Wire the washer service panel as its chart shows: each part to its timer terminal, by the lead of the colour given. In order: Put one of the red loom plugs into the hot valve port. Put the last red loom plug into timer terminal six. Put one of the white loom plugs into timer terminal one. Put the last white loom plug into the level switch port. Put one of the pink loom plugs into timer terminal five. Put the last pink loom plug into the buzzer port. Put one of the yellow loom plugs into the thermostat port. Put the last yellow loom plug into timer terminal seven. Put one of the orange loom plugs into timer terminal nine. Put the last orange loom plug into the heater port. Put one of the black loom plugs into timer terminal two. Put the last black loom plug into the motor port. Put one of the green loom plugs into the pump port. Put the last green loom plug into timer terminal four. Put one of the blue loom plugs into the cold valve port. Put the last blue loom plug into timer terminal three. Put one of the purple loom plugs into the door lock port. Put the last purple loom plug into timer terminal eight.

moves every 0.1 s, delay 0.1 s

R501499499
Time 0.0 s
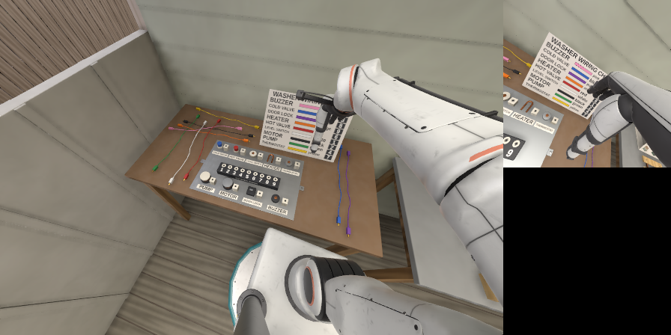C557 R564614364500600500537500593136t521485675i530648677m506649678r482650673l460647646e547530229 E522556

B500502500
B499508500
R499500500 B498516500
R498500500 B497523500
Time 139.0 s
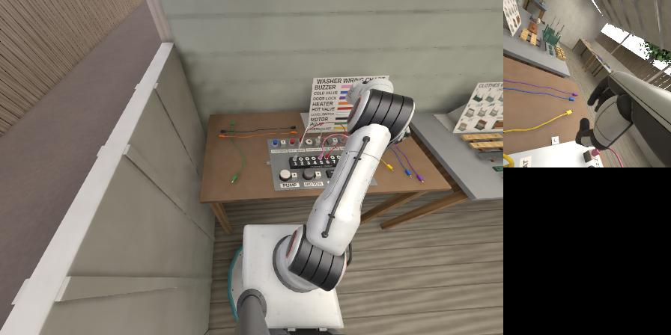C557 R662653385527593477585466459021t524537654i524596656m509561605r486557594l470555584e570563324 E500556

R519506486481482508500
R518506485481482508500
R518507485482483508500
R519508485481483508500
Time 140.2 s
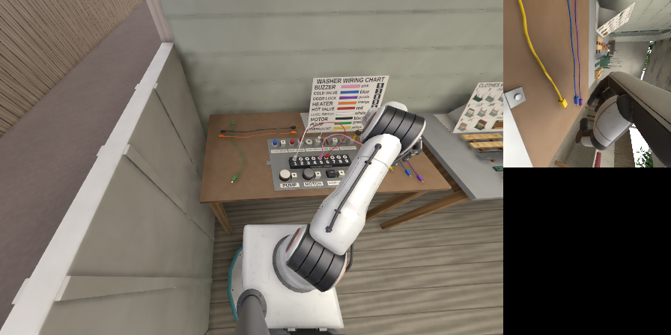C557 R685674368530564429592501540021t524537654i524596656m509561605r486557594l470555584e584574323 E500556

R497517504
R499506501
hold
hold
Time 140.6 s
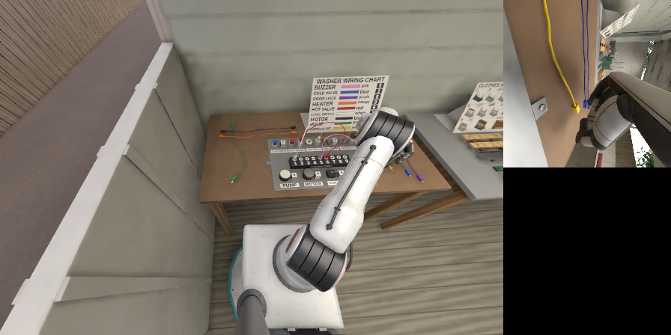C557 R684681370530564429592500540021t524537654i524596656m509561605r486557594l470555584e585580327 E500556

hold
hold
hold
R498498499
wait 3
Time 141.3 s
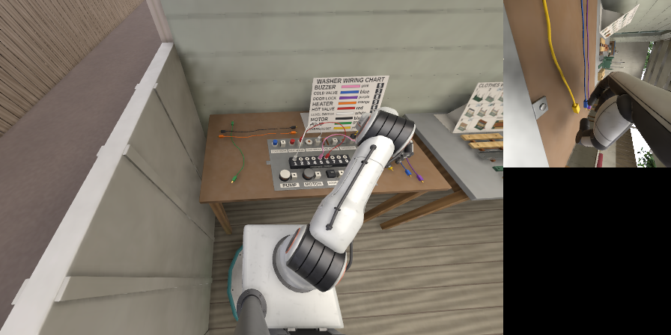C557 R684681370530564430592500540021t524537654i524596656m509561605r486557594l470555584e585579326 E500556

R499505501500498500500t501505500i501495500
R499511502500497500500
R499514501i500495500
R499512500500498499500t500502500i500495500
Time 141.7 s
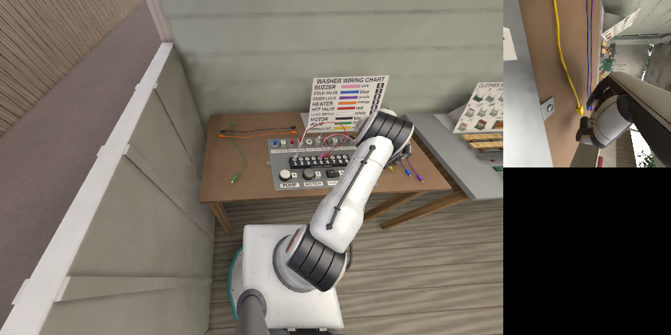C557 R684683370532564430591501542015t525540654i525592656m509561605r486557594l470555584e585580327 E500556

R499509499i501495500
R499507499t500502500i501495500
Rt500503500i501495500
Rt500504500i500495500
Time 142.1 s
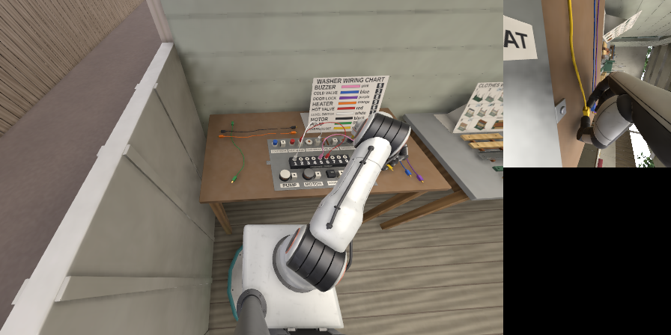C557 R685688371534564431590500543010t524543654i525587657m509561605r486557594l470555584e586583328 E500556

Rt500504500i500495500
Rt500504500i500495500
R498502498t501504500i501494500
hold
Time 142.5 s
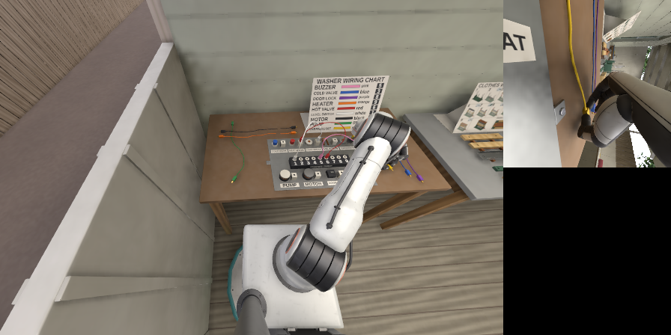C557 R685688371534564431590499543003t524548654i525583657m509561605r486557594l470555584e586583328 E500556

Rt500504500i501494499
Rt500504498i501494497r500500499
R498499497t502514493i503485491m500500496r500501496l500501497
R498494497t503522487i505476484r500500496l501500496
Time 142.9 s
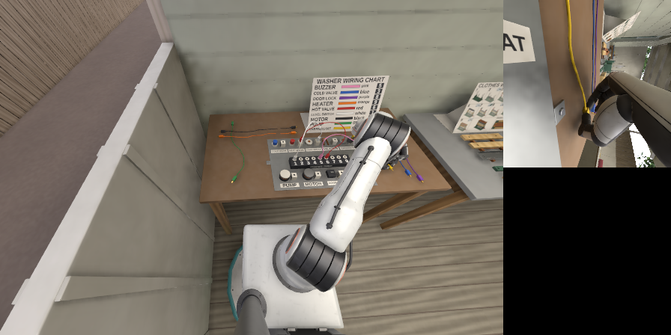C557 R685688371534564431590499543000t524550655i525582658m509561605r486557594l470555584e586583328 E500556

R498485498t504524486i506475483m500500495r500500496l501501496
R499479499t503522488i504477486m500500495r500500496l501501496
R499485500t502518491i503481489r500500496
Rt502514494i503485492m500500496r500501496l500501497
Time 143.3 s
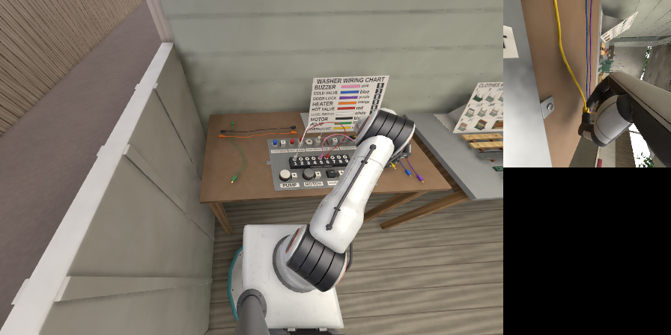C557 R684682371534564431590500544000t524551654i527580657m509562598r486557587l470557578e585579327 E500556

Rt502512495m500500496r500501496l500501497
Rt502511495i498487493m500500496r500501496l500501497
Rm500500496r499501496l500501497
R499497499i500487493m500501496l500501497
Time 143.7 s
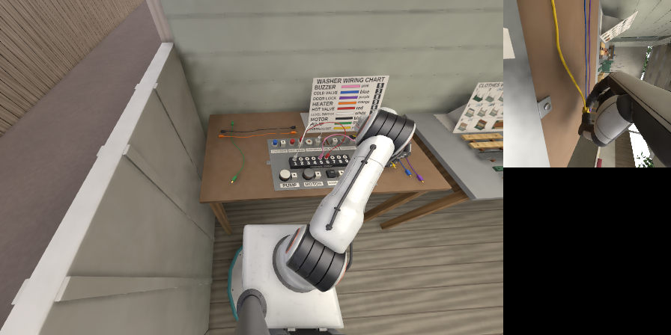C557 R684682371533564431590500543000t524551654i528580657m509562593r486558582l470558575e585579326 E500556

R499488499r499502498l500501498
R497476499501500500500m500502498
R488466498504497501500t503513494i503486493r500502499
R479461497508493503500t502512495i502488494r500502499
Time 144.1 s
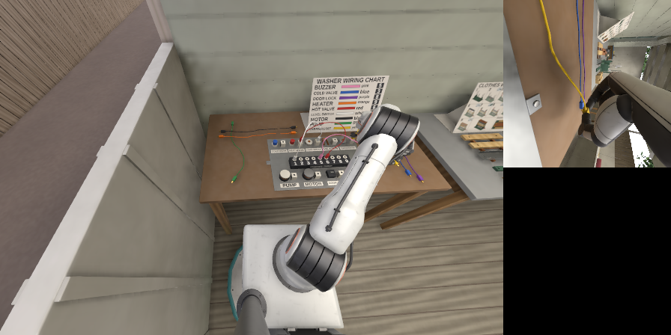C557 R683675371534565432590499544000t524551654i526580657m509564589r486560580l469559572e584576325 E500556

R475458496512491504500t502513494i502486493
R475460496515491504500t503516492i503484491
R474463495516491505500t503519491i504481489
R471465495518492506500t504521489i505479487
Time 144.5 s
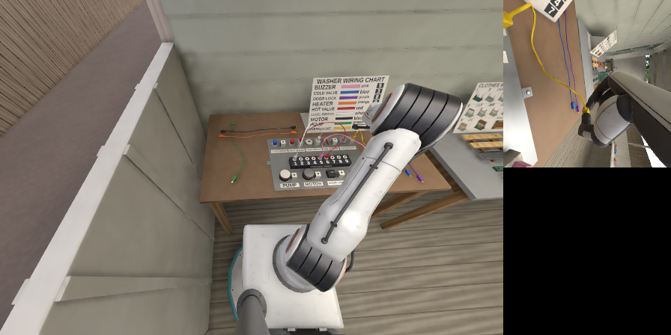C557 R675660371539576448584495554000t524551654i526580657m509564589r486561579l469559572e574553311 E500556

R469467494521492507500t504524487i505477485
R464470493522491508500t505526485i506474483
R459476493523491511500t504526485
R455483494525492514500
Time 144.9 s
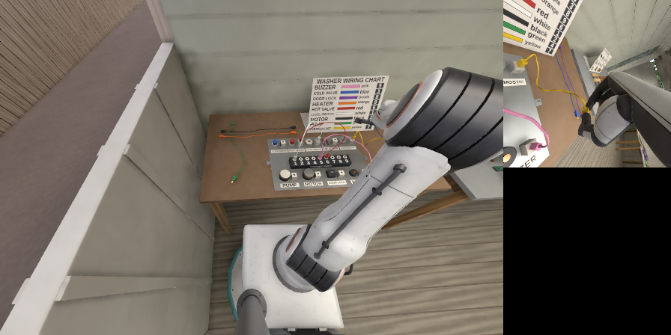C557 R658646371535592483575483564000t525551654i526580657m509564589r486561579l469559572e562536290 E500556

R455492494524493516500
R462498495519494514500
R476501497512496510500
R484503499508498507500
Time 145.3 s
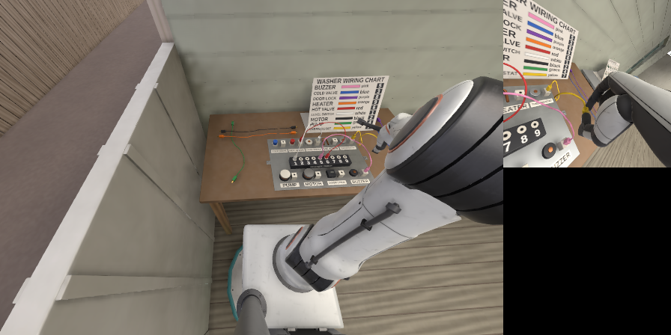C557 R640642370517597515572477565000t525551654i526580657m509564589r486561579l469559572e550530273 E500556

R487504500506499506500
R486504499505498506500t504524487i505476485
R486503499506498506500t503520490i504480488m500501498r499501498l500501499
R486502498506498506500t503516492i503484491m500501497r499501497l500501498
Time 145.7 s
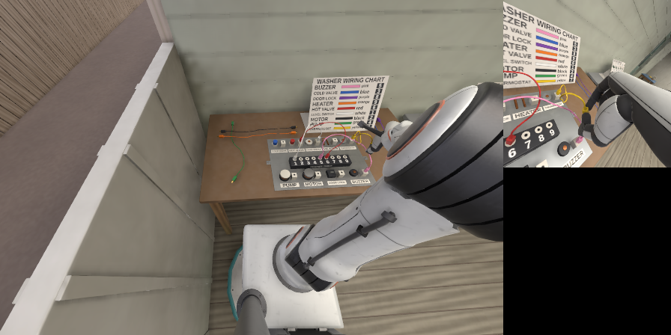C557 R633642370508597524573477565000t525551654i526580657m509564589r486561579l469559572e548529269 E500556

R479503498508497509500t502512494i502488493m500501498
R465507498512495516500m500500501r500501500l501500500
R458516497514495522500t503513494i503487493r500500501l501499501
R461530498512496526500t503516492i503484491m500499502l501499502
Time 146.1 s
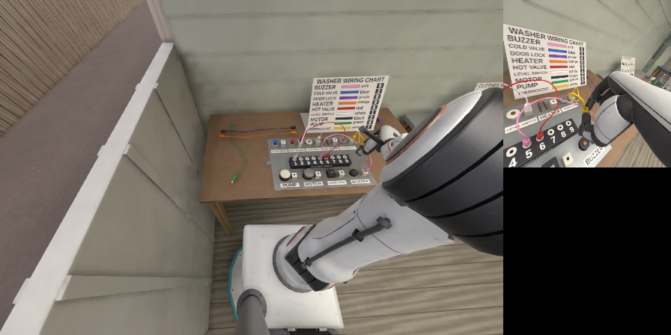C557 R623643371494593536573480565001t525551654i527580657m509565586r485562577l468560570e546529267 E500556

R472544499508498526500t503519491i503482489r500500501
R485556500503501522500t503521489i502479487
R493554506501502515500t504524487i503477485
R498539519501500506500t505527485i506475483
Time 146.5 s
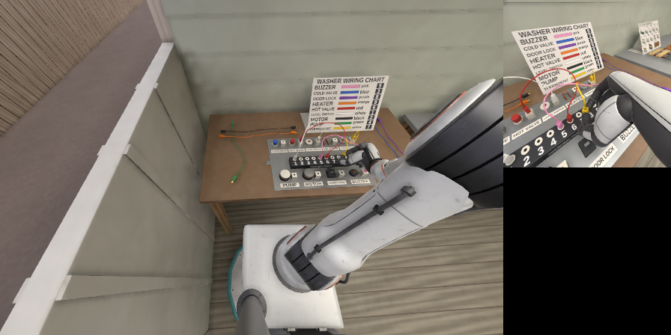C557 R609660371462580546576498565000t525550654i526580657m509564588r486561579l469560572e560532276 E500556

R499523527501499500500
R500510527500499497500
R500502519500499497500
R499499509t504527485i506473482
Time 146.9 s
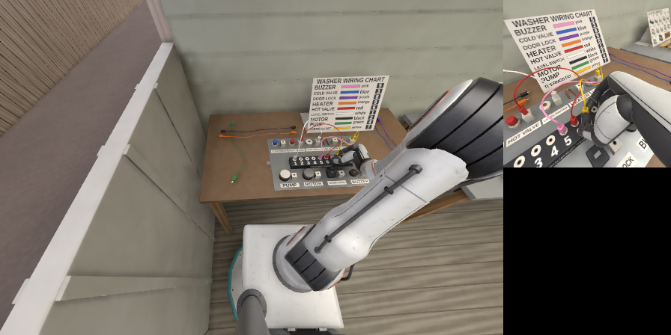C557 R608673382458578546575501567000t525551654i526580657m509564588r486562579l469560572e571539288 E500556

Ri506474483
Rt503522488i505478486m500501499r500501499l500500499
Rt502518491i504481489m500501497r500501497l500501498
R500501500501500499500t502514494i503485492m500501498
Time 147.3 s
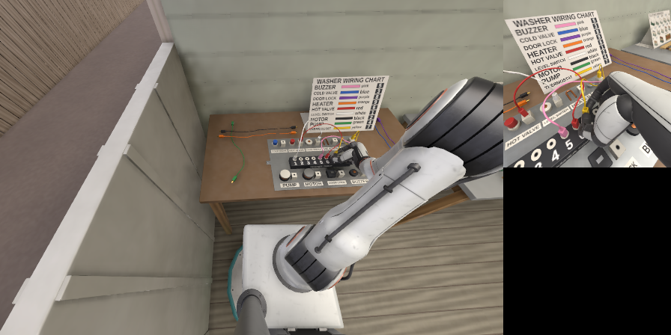C557 R608673383458578547575500567000t524550654i526580657m509565588r486562579l468560571e571539289 E500556

R500504500502500498500t502513494i503486492m500499500r499500500l501500500
R500506500502500498500m500499502
R499505500
R499504500
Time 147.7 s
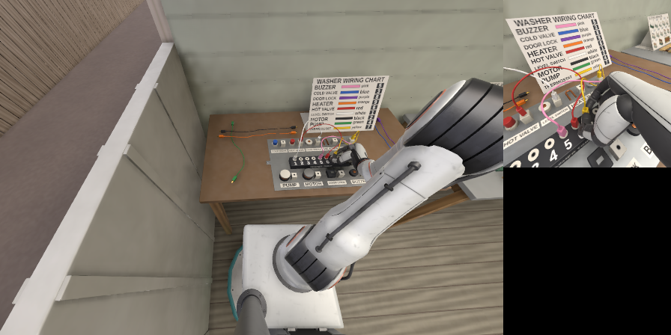C557 R608674383460578548575497567000t524550654i526580657m509564587r485562578l468560571e572540291 E500556

R500505500
R500504500
Rt501515494i502485492m500500501r500499501l501499501
R499502499t502518492i503482490
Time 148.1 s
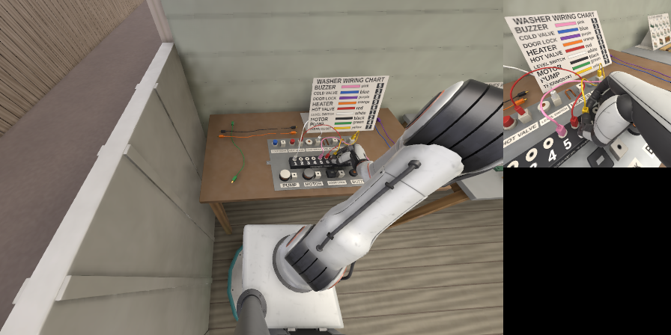C557 R608676384460578549575497566000t525550654i526580657m509564588r485562578l468560571e573541292 E500556

Rt502520490i504480488
Rt503523488i505477486
Rt503525487i504475484
R499503499t504528485i505473482
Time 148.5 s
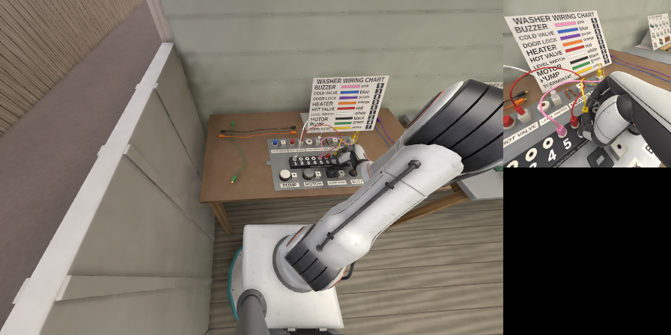C557 R608676384460578549575497566000t525550654i526580657m509564589r485561579l468559572e573541292 E500556

R498506499
R498510499
R497511498
R497512499
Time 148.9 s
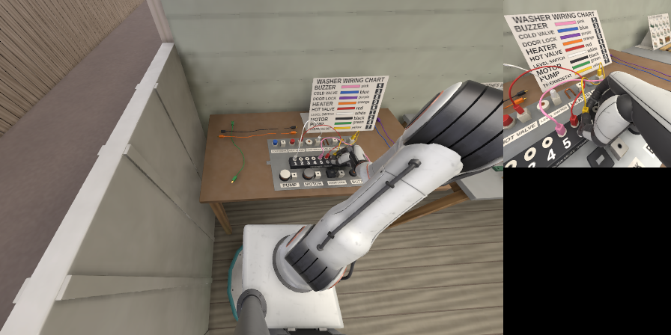C557 R608678384460578549575496566000t525550654i526580657m509564589r485561579l468559572e574542293 E500556

R496510499
hold
hold
R498504499
R500499499
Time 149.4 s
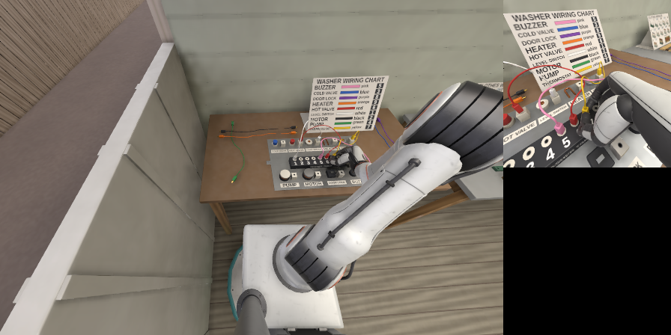C557 R608679384461578549575496566000t526551654i526580657m509564589r485561579l468559572e575543294 E500556

R500498499
R500497499
Rt503526486i506474483r500501500
Rt503527485
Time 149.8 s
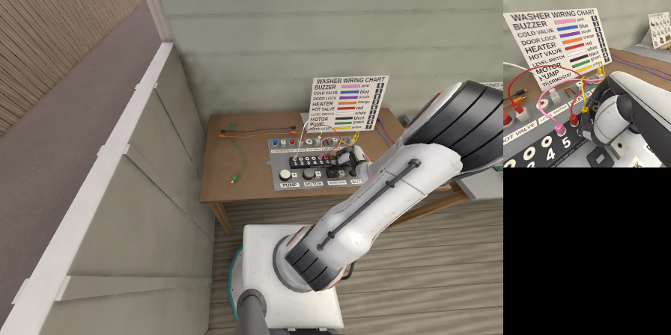C557 R608678383460578548575497566000t525551655i526580658m509564589r485561579l468559572e574542293 E500556

Rt503528484i506472481
hold
Ri506473482
Rt502519490i504482488m500499504r500499502l501499502
R500499499t500501497i500501496m500497510r500498506l501498505
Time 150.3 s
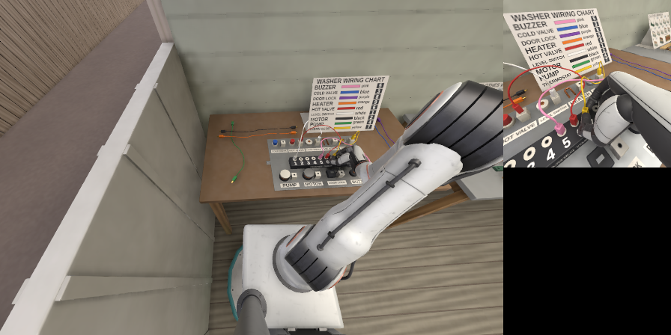C557 R608678383460578548575497566000t525551655i526580658m509564589r486562579l469559572e574542293 E500556

Rt499488501i498515498m500498508r500495510l501497510
Rt499484502i498517499m499500511r500497510l501498506
Rt499486502i498514501r500499507
Rt500495499i499504501m500500506r500500503l501500502
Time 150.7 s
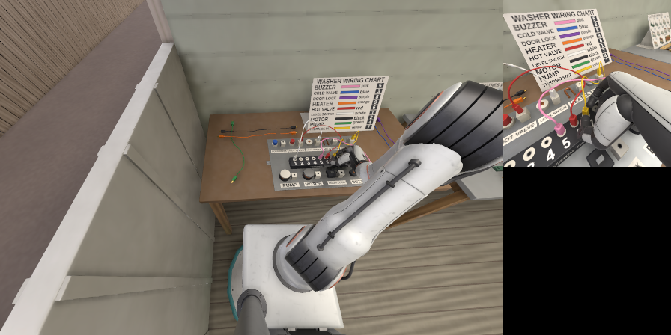C557 R608678383460578548575497566010t524544655i525589655m509562598r486557588l469556580e574542293 E500556

Rt500500499r500500502
Rt500502499i500499500l501500503
Rr500500501
Rl500500502
hold
R500499500
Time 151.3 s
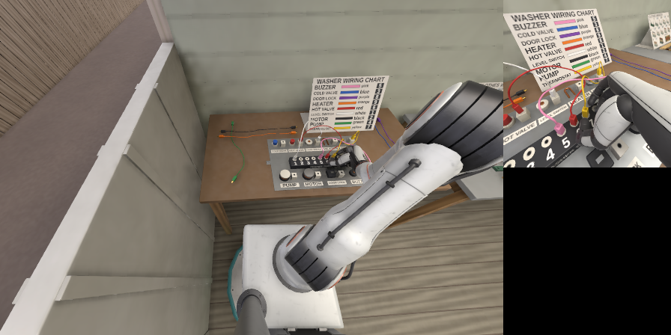C557 R608678383460578548575497566021t524537655i524597656m509561606r486557594l469556585e574542293 E500556

R501498499
R504491492
R508483483501501501500
R510477471500501502500
R509474463499501502500
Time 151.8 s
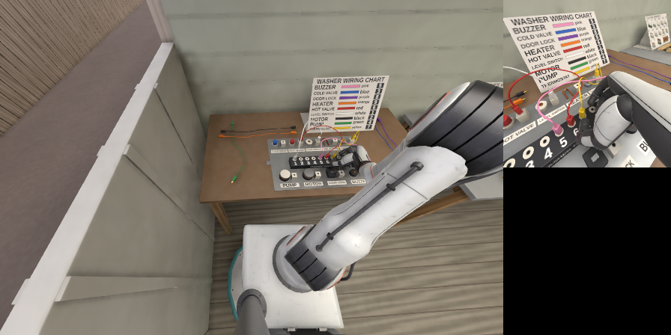C557 R611674380460577549575497566021t524537655i524597656m509562606r486557594l469556585e573540289 E500556

R509463465500500499500
R509450473501499496500
R505441484503498492500
R497439494505498490500
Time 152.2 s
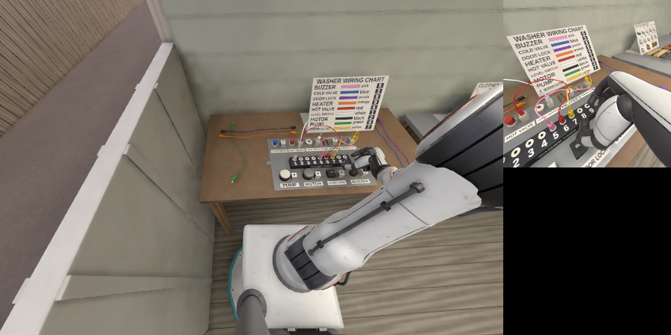C557 R615658366462578550576495565021t524537655i524597656m509562606r486557594l469556585e562533275 E500556

R483443504507496489500
R468453512506493491500
R454470519504490494500
R446485523503488497500
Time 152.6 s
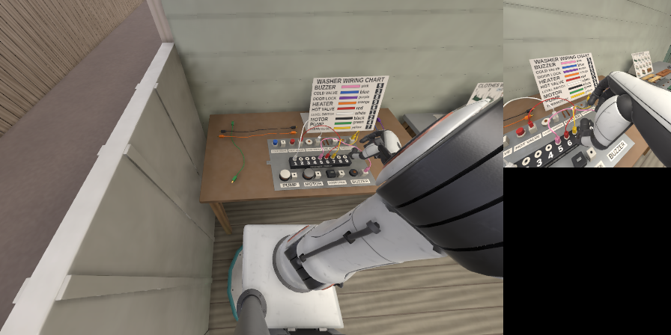C557 R611637366471578555572480567021t524537655i524597656m509562606r486557594l469556585e541529262 E500556

R443495524502487500500
R442498525502486501500
R442500524501486501500
R442500524501486500500
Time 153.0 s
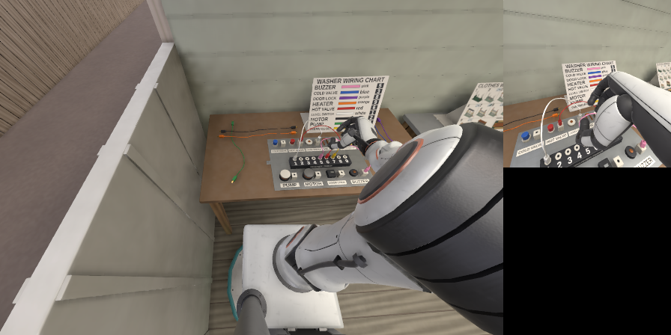C557 R588631376465578552558475577021t524537655i524597656m509562606r486557594l469556585e536529257 E500556

R441499525502486500500
R441500525502486501500
R441500524501486501500
R441499524501487501500
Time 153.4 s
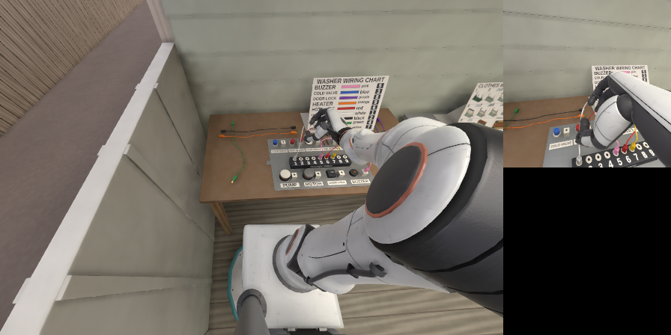C557 R559631387455578544539473588021t524537655i524597656m509562606r486557594l469556585e539529258 E500556

R441499524502488501500
R441500525502488500500
R441502525502489500500
R442505524501490501500
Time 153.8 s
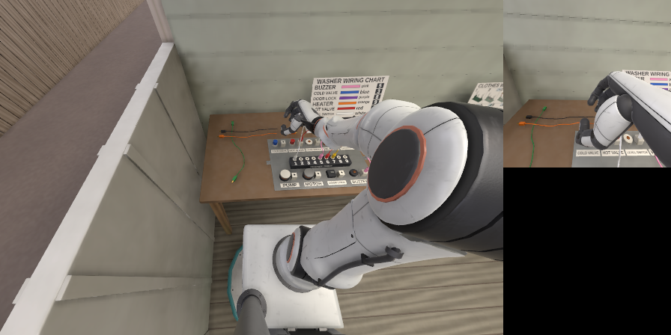C557 R533631397448578535522473594021t524537655i524597656m509562606r486557594l469556585e541529266 E500556

R443511523500491501500
R445518523499492501500
R447525522498493501500
R449531520497494500500
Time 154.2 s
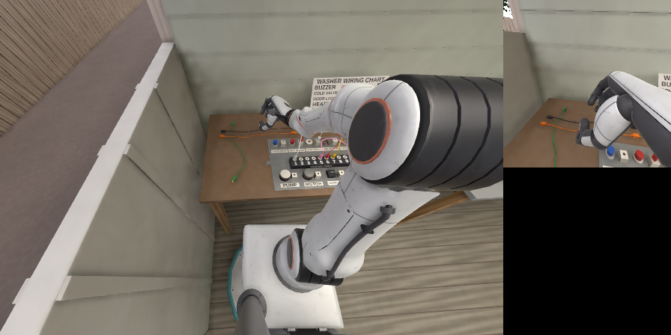C557 R511635406444578528510473596021t524537655i524597656m509562606r486557594l469556585e541531280 E500556

R451534519497495500500
R451536520498496500500
R451536520498497499500
R451536519498497499500
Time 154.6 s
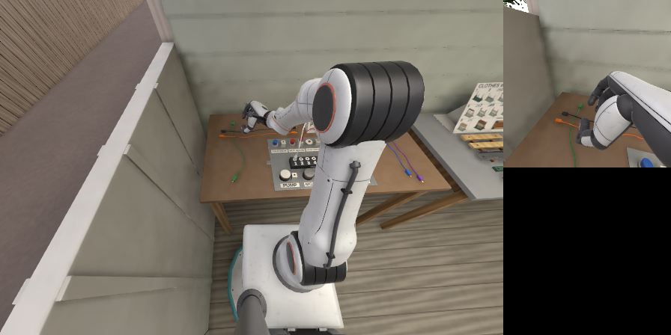C557 R486651416442580517500479598021t524537655i524597656m509562606r486557594l469556585e536537299 E500556

R452536518499497499500
R453536518500497499500
R458533516500498499500
R466531513500499500500
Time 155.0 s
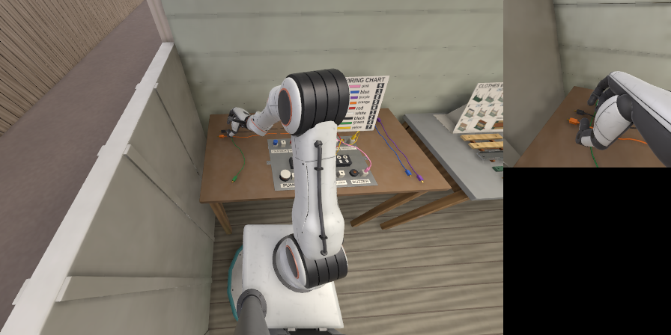C557 R465667424443581511494483598021t524537655i524597656m509562606r486557594l469556585e526549315 E500556

R480528507
R492525502
R499514500
hold
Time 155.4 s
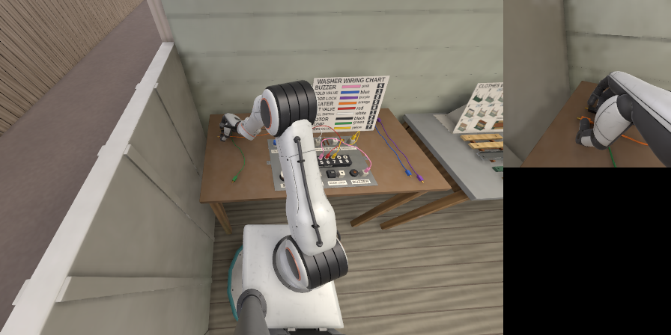C557 R456679427443582510493484598021t524537655i524597656m509562606r486557594l469556585e520558324 E500556

R501500499
hold
hold
hold
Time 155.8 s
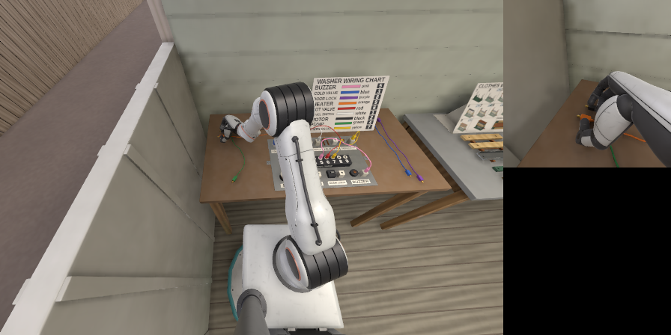C557 R455682428443582510493483598021t524537655i524597656m509562606r486557594l469556585e519559324 E500556

hold
R502499500
hold
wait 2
R501504500t501504500i501495500
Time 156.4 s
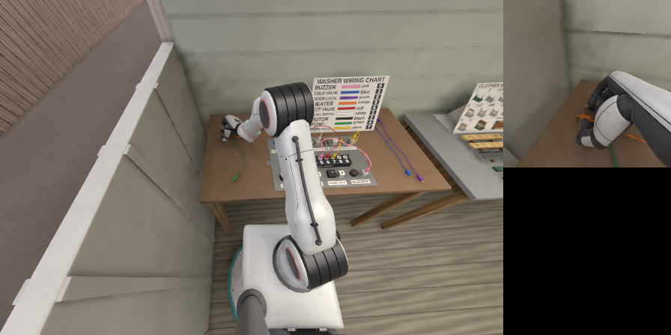C557 R456682428443582510493483598021t524537655i524597656m509562606r486557594l469556585e520559324 E500556

R501510501500501500500
R500512500500502500500t501504500i501495500
R500511499t500502500i500495500
R501509499t500502500i500495500
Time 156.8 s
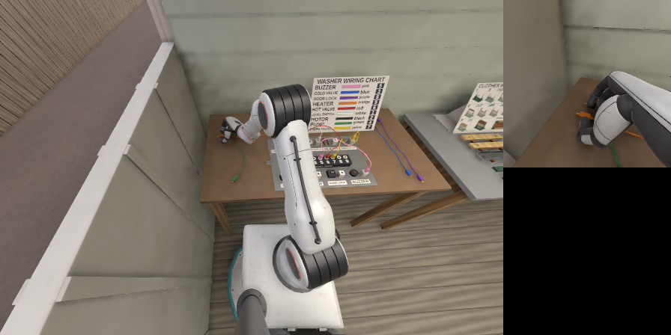C557 R456685428443582511494483598015t524540655i525592656m509562606r486557594l469556585e519562326 E500556

R501506500t500502500i500495500
Rt500503500i501495500
R501502499t499503500i500495500
Rt499504500i501495500
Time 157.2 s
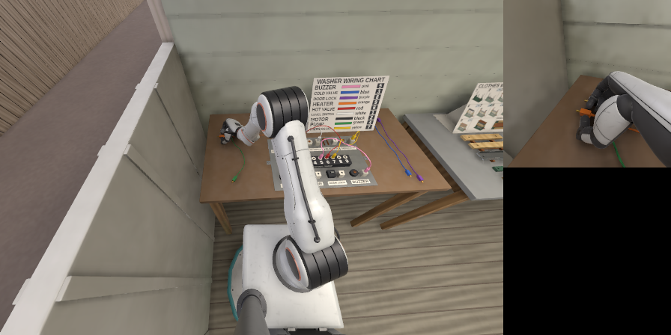C557 R456688429443582511495483598010t525543654i525587657m509561606r486557594l469556585e518563328 E500556

Rt499504500i501495500
Rt499504500i501495500
R500500499t498504500i500495500
R500497499t499503499i500496498m500500499l501500499
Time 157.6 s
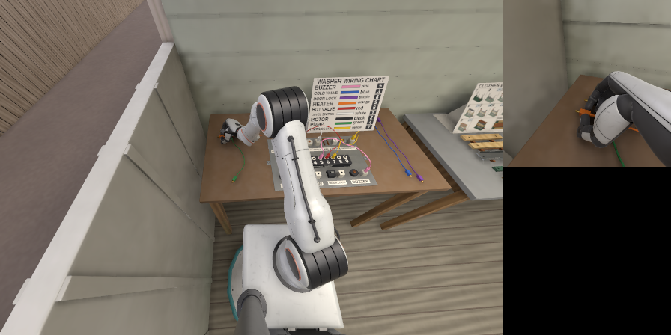C557 R456688429443582511495483598002t526547654i526580657m509561606r486557594l469556585e518563328 E500556

R501492499t501514494i503487492m500500496r500501496l501500497
R501484499t503523488i505479486m500499495r500500496l501501496
R501479499t502518491i503483490m500500495r500500496l501501496
R501485499t502516493i502486492m500500495r500500496l501501496
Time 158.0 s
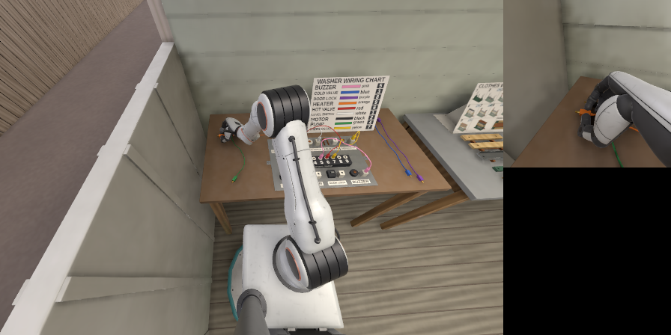C557 R456685428443582511495483598000t525549654i527578656m509561602r486557591l470556582e519561326 E500556

Rt502513494i502488494m500500495r500500496
Rm500500496r500501496l500501497
Rm500500496r500501496l500501497
R501496499m500500496r500501496l500501497
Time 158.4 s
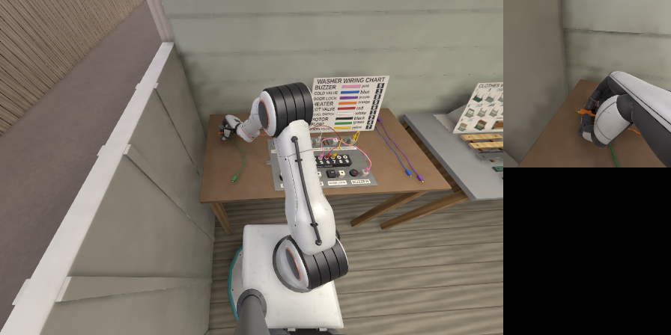C557 R456682428443582511495483598000t524549654i526578656m509561596r486557586l470557577e519560324 E500556

R502487499m500501496r499501496l500501497
R505476499501500500500
R517468500504499498500t503515493i503487493m500502498r499502498l500501498
R530465500507497496500m500502498
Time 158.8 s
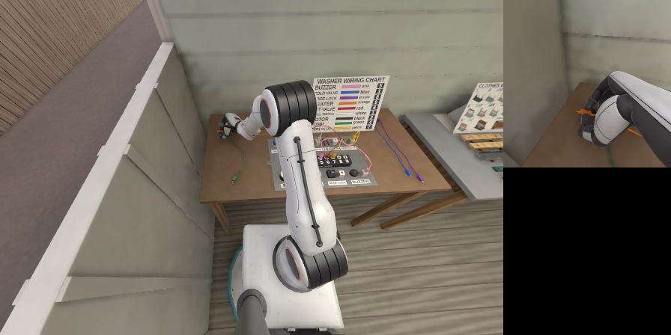C557 R456677428443582512495482598000t524549654i526578656m509562591r486558581l469559574e520557322 E500556

R541463500509496495500t503517492i503484492r500502499
R546462501512495494500t503520490i502482489r500502499
R548461501513494493500t504523489i503480488
R548461500514494491500t504525486i503477485
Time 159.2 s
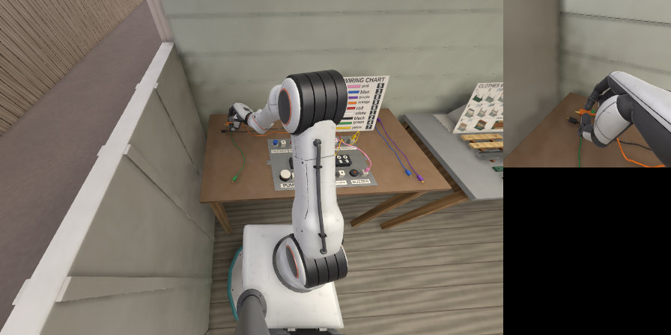C557 R473661430449583522489469594001t525549654i528578657m509564589r486561580l469559572e529547314 E500556

R548461500515493490500t505527484i504475483
R548461500516492489500t505528484
R549461500517492488500
R548461500517492486500
